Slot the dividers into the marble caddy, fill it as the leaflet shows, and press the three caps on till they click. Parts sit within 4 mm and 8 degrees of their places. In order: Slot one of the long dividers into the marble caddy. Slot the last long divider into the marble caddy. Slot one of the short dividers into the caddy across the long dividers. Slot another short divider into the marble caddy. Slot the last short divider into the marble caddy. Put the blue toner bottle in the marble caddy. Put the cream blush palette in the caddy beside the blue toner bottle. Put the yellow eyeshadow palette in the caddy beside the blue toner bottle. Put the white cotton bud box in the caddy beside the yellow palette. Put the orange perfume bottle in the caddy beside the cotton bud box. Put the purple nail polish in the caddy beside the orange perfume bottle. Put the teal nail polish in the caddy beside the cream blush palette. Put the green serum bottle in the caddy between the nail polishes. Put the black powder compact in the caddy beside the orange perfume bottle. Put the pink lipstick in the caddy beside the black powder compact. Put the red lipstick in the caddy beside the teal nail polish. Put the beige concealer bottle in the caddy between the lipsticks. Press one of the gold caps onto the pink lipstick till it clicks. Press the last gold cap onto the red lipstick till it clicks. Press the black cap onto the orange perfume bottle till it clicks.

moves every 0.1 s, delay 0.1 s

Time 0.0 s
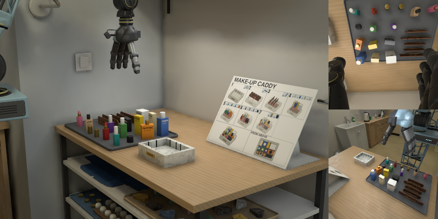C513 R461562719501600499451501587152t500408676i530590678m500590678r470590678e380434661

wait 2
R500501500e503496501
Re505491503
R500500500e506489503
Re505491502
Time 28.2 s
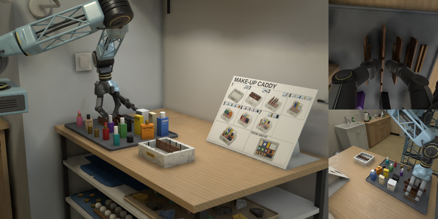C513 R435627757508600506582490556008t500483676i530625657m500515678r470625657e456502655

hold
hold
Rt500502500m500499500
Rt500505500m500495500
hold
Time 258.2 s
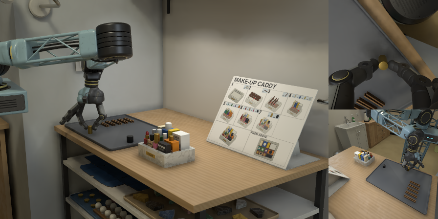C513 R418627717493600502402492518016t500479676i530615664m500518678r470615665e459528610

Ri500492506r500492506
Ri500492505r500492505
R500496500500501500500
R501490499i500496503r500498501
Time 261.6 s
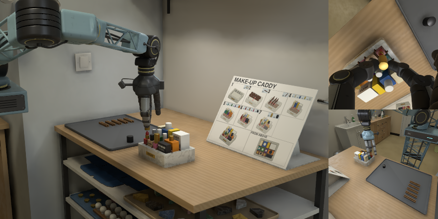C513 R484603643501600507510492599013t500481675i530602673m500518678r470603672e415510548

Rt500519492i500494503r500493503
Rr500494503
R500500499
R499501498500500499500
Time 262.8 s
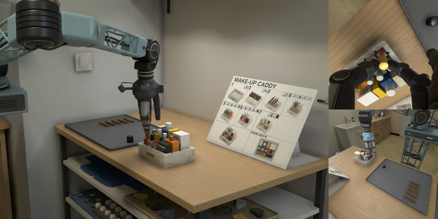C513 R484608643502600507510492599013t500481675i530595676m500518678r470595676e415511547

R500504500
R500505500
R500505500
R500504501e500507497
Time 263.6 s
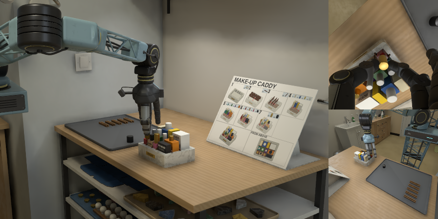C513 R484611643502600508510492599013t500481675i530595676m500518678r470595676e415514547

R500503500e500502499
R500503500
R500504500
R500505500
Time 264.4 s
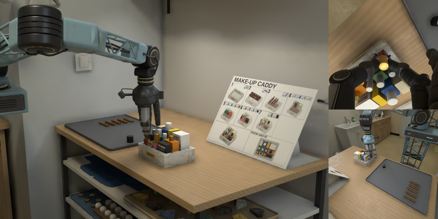C513 R484612642502600508510492599013t500481675i530595676m500518677r470595676e416515547

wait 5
Rt500517493m500472487r500499500
Rt500508497m500486495
Rt500499500m500499500r500501500
Rm500501500r500501500
hold
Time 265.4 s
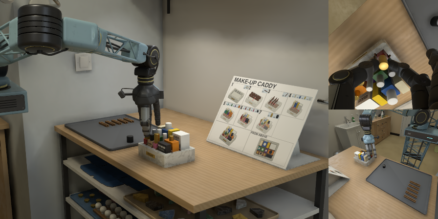C513 R484612642502600507510492599018t500479675i530595676m500520678r470596676e416514547

Rt500499500
Rm500501500
Rt500496500m500503500
Rt500495500m500504500
Rt500496500
Ri500514492r500514492
Ri500522487r500520488
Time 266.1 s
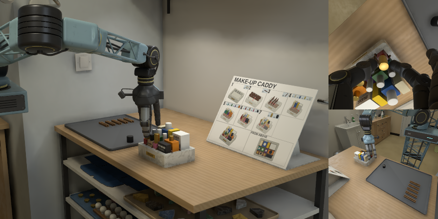C513 R484612642502600507510492599026t500475675i530595676m500524678r470596676e416515547

Ri500523486r500523486
Ri500515489r500515489
Ri500507494r500508494
Rt500499500i500505496r500505496
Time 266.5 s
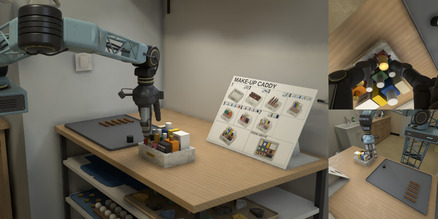C513 R484612642502600507510492599026t500474675i530619661m500524678r470619661e416515547

R500495500t500495500i500504496m500504500r500504497
R500487500i500503497m500505500r500503497
R498477504500502500500t500495500i500501499e496489500
R495470509500504500500i500505496r500501499
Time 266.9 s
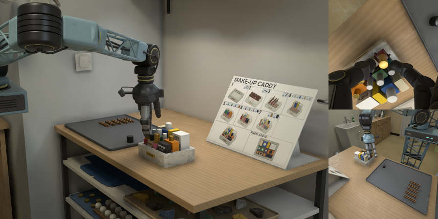C513 R484607643502600508511492599035t500470675i530620661m500528678r470622660e415512547

R489478522500509501500i500505496
R481495540500515501500r500503497e516485520
R477512550499520501500r500504496e526492527
R476522551499522501500e530497531
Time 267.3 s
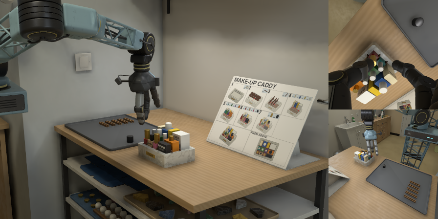C513 R478602655503600507528493596037t500469675i530624658m500529678r470621660e421505555

R477527548500522500500r500503497e531501533
R479528545500520500500e530505532
R482527539501517501500e527508530
R485525531501512501500r500503497e522510525
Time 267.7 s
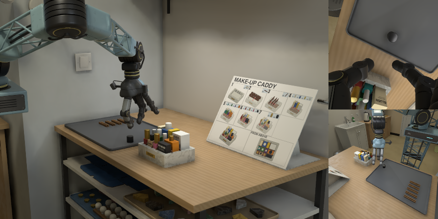C513 R469614676504600505556494582037t500469675i530623658m500529678r470620661e434506570

R490521521501508500500i500502498e516510518
R494517512501505500500r500503497e510510510
R497511505r500503497e505508503
R499505501r500503497e502505501
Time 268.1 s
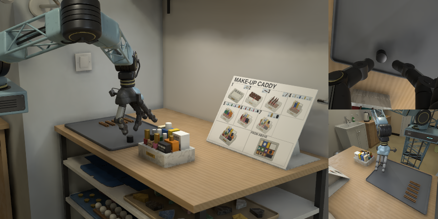C513 R465623684504600505566494575037t500469675i530623659m500529678r470618662e440510576

R500501500500500499500r500503497e500500499
Rr500503497
hold
R500501499r500505496
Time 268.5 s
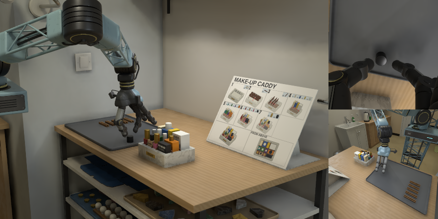C513 R465624684505600505566493575037t500469675i530623659m500529678r470616665e440510576

R499504498
R499509498
R500513498r500505496
R500513499r500504496e503510500
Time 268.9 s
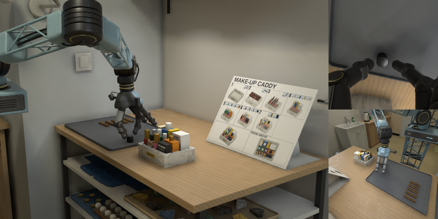C513 R465628683505600505565493575037t500469675i530623659m500529678r470621660e440512576

R500509500
R500505500r500504496
Rr500503497
hold
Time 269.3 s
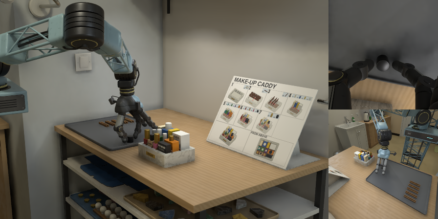C513 R465630683505600505565493575037t500469675i530623659m500529678r470620661e441514576

hold
Rt500503500i500502498m500497500r500504496
Rt500504500m500495500
hold
Rt500504500m500495500
Rt500504500m500495500
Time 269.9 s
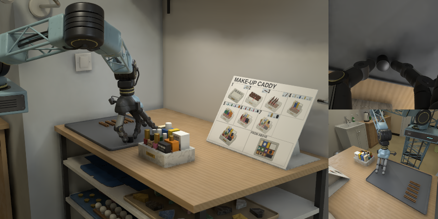C513 R465630683505600505565493575029t500472675i530622659m500525678r470620662e441514576

Rt500504500m500495500r500505495
Rt500504500m500495500
Rt500501500i500502498m500497499r500505496
Rt500503499i500499501m500493497r500502499
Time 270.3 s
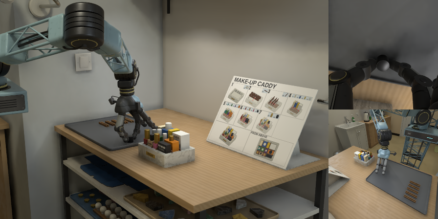C513 R465630683505600505565493575024t500475676i530622659m500522679r470620661e441514576

Ri500496504r500498502
Rt500505499i500494505m500492498r500494504
Ri500494505r500493505
Ri500495504m500494499r500494505
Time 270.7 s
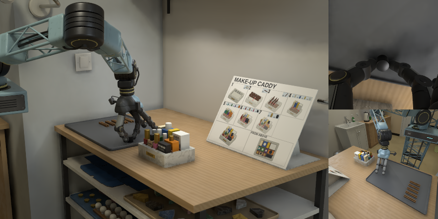C513 R465630683505600505565493575022t500475676i530617664m500520678r470615665e441514576

Rm500493498r500492505
hold
R500496500i500498501r500496502
R500488500r500495503
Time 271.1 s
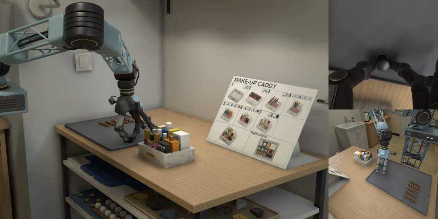C513 R465629683505600505565493575022t500475676i530613667m500521678r470608670e441513576

R500479500500501500500e494488496
R500471500500503501500i500497502r500495503e492484496
R504464494500507501500i500495503e487478493
R511458485500514500500e481473488
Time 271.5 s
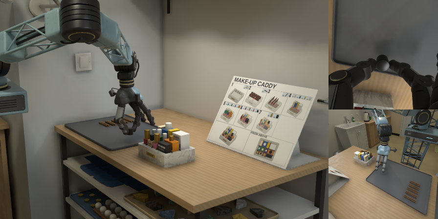C513 R465617682505600505569493572022t500475676i530610669m500521678r470603672e437506574

R518460474500522500500e476474482
R526467464500528500500i500497502e474477481
R531476457500531501500e474480481
R533482454500534501500e478485484
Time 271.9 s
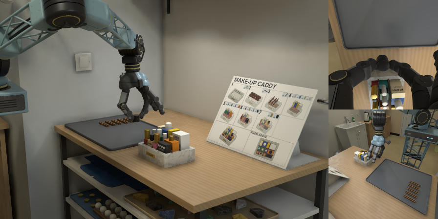C513 R478601665506600503594493533022t500475676i530605672m500521678r470603672e426495566

R534487453499536500500e481488487
R535489453499536500500e483489489
R535490453499535500500e486489493
R535491452499533500500e489491495
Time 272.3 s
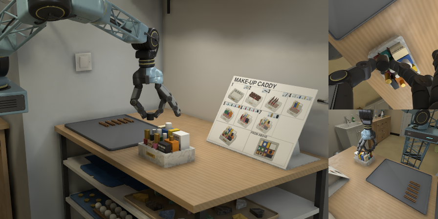C513 R491597646506600500599494486022t500475676i530605672m500521678r470603672e418491561

R533495454499530500500e492496495
R530501458499525499500e496500496
R524509466499519499500e500504497
R518516477499514499500e504508498
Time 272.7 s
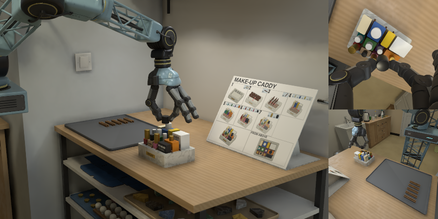C513 R504598626505600497584494447022t500475676i530605672m500521678r470603672e416491559

R511518487499509499500
R504516495500504500500
R501511499
R500505500499500499500
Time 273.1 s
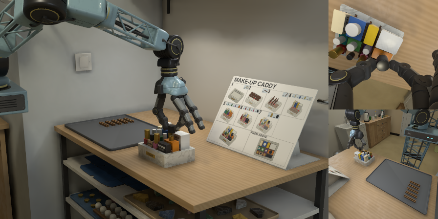C513 R507604624505600497581494442022t500475676i530605672m500521678r470603672e418495559

hold
hold
hold
Rt500509497i500501499m500486495r500502499
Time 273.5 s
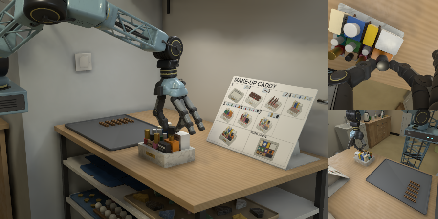C513 R506604624506600496581493442022t500475676i530605672m500521678r470603672e418494559

Rt500516494m500476490r500501499
Rt500520492i500499500m500470486r500498501
Ri500495502r500495503
Ri500494503m500470486r500494503
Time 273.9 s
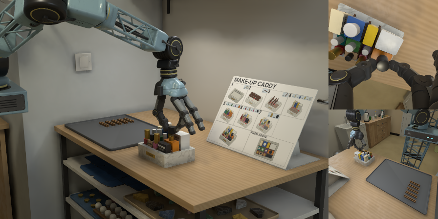C513 R506604624506600496581493442020t500477675i530603672m500520678r470602673e418494559

Ri500493504r500494503
Ri500494503
R499502499499500500500
R499504498498501499500
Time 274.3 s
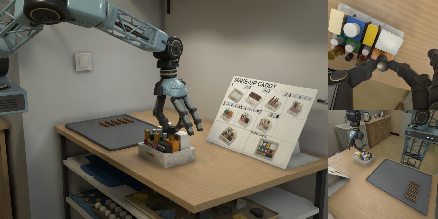C513 R506605624506600495581493442020t500477675i530596676m500520678r470596676e418494559

R500505499
R500505500499500499500
R500505500r500498501
R499505501e502505499
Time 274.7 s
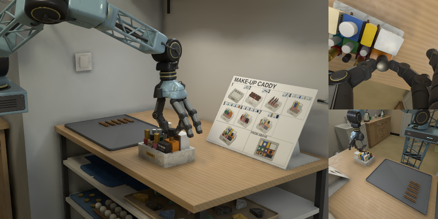C513 R506607624507600493581491442020t500477675i530595676m500520678r470596676e419493560

R499506500
R500508500
R500500500
hold
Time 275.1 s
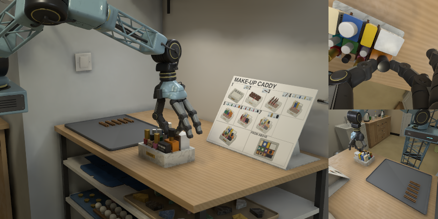C513 R506607624507600494581491442019t500478674i530595676m500520678r470595677e419494559

hold
hold
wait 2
R499500500
R499499501
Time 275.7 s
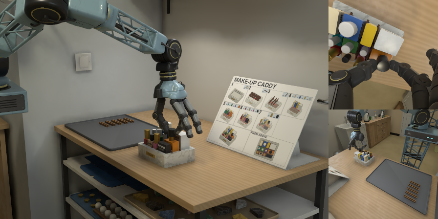C513 R506607623507600493581491442019t500478674i530595676m500520678r470595677e419494560

R500498501
R500497500
R500497500
R500497500
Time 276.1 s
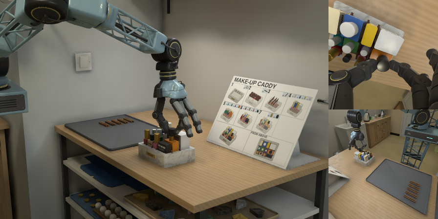C513 R506606624507600493581491442020t500477675i530595676m500520678r470595677e419493560

hold
hold
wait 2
R500501501
R499503501
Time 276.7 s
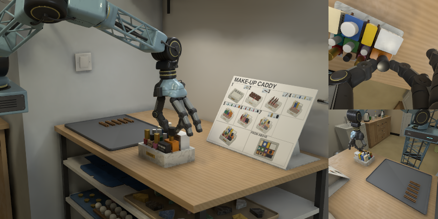C513 R506605624507600493581491442020t500477675i530595676m500520678r470595677e419493560

R499504501
R500505500
R500505500
R500504500
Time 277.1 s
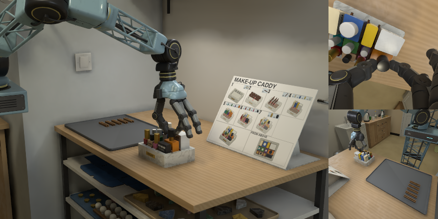C513 R506608624507600493581491442019t500477675i530595676m500520678r470595677e419494560

R500504500
R500504500i500499500m500468485e502505499
R500505500e502505499
R500505500e502503500
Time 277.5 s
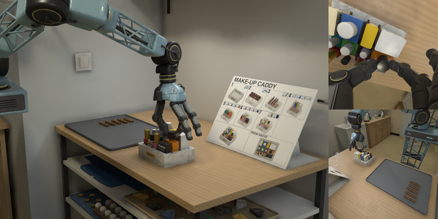C513 R506610624507600493581491442019t500477675i530594676m500520678r470595677e420495560

R500504500e502502501
R500503500e502503500
R500503500
R500504500
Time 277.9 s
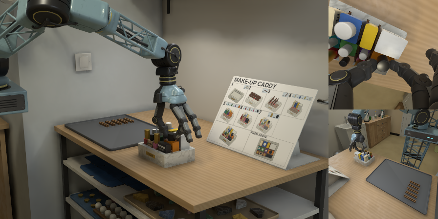C513 R506611624507600493581491442019t500477675i530594676m500520678r470595677e420496559

R500505500
R500506500
R500506500
R500500500
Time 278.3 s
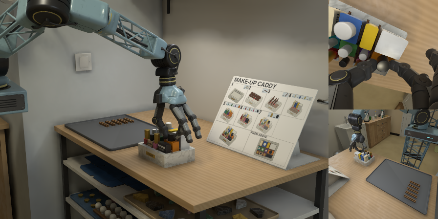C513 R506611624507600493581490442019t500477675i530594676m500520678r470595677e420496559

R501500500
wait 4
Rt500513496m500478491
Rt500504499m500493498
Rt500499500m500500501
Rm500501500
Rt500499500
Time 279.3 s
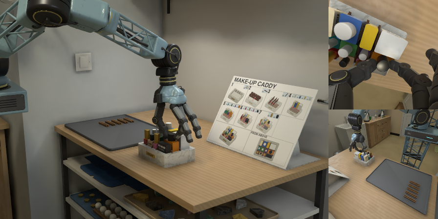C513 R506611624507600494581491442023t500475675i530594676m500521679r470595677e420496560

Rm500500499
Rt500497500i500502499m500503500r500502499
Rt500496500m500504500
hold
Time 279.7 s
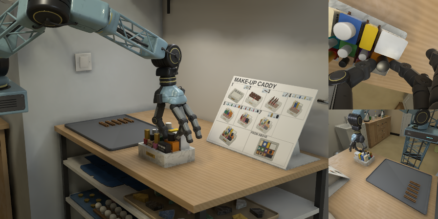C513 R506611624507600493581491442028t500473675i530595676m500524678r470596676e420496560

Ri500505498r500505498
Rt500499500i500504498r500504498
Rt500501500
Rt500501500
hold
Ri500505498m500501500r500505497
R500499500t500498500i500512493m500503500r500514491
